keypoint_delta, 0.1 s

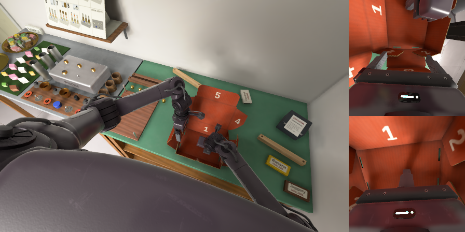R 170 823 297, 2 96 27, 93 7 -35, 0. L 44 740 354, 6 99 -14, -37 -10 -92, 108. Base. Camera 840, 0 86 51, 100 0 0

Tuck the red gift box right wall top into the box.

R500512497499501497499501497 L496514485497497498497500497 B500500500
